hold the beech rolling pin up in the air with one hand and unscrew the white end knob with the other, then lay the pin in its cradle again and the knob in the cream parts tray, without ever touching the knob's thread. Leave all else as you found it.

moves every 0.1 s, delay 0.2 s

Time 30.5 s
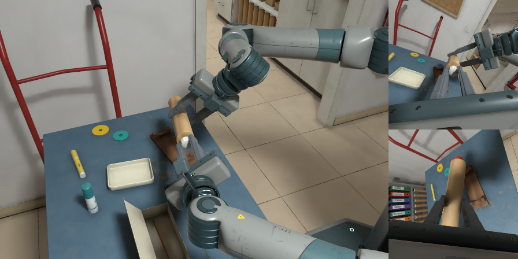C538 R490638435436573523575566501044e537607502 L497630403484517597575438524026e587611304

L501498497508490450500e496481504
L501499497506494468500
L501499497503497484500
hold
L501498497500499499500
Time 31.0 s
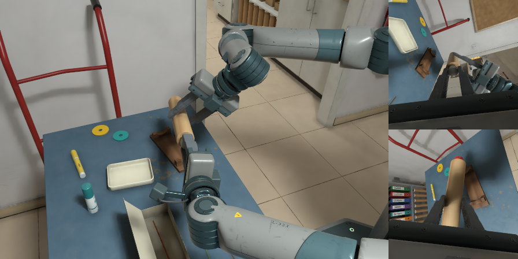C538 R490638434436573523575566500044e537608501 L497630402484518597510402519026e586603304

hold
L502498498
hold
hold
L501499498500500503513
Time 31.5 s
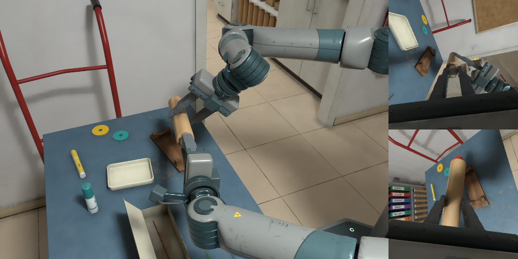C538 R490638434436573523575566500044e537608501 L497630402484518597507402519026e586602305

L501499498499501507500
L501499499497503517500
L502499501495505528500
L502499501493508544500
L502499501491510557500
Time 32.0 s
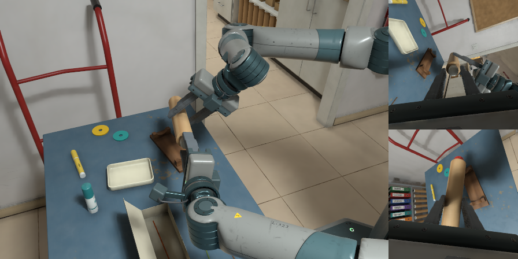C538 R490638435436573523575566500044e537608501 L496630402484518597517404520039e586603304

L502499500489512566500
L501499500488512570500
L502499500488512571500
L502499500488512571500
L502498499488513571500
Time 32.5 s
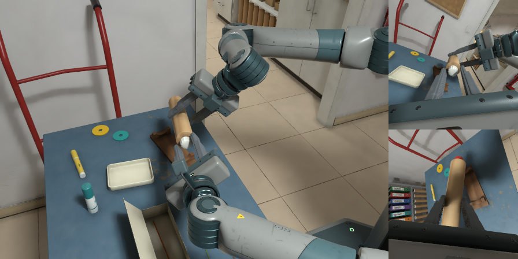C538 R490638435436573523575566500044e537608501 L497630403483518597585453523039e586610304

L501498499488513571500
L501499499488513570500
L501499500489513570500
L502499500489513571500
L502498500489513571500
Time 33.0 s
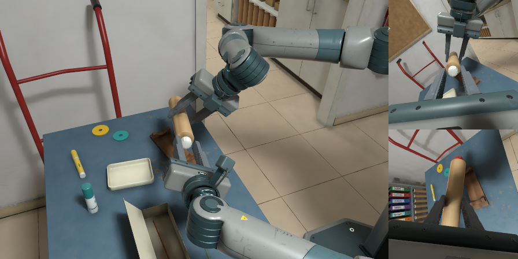C538 R490638435436573523575566500044e537608501 L496630402483518597586551505039e587618305

L502499500488512571500
L502499500488512571500
L502499499488512571500
L502499499488513571500
L502498499488513570500
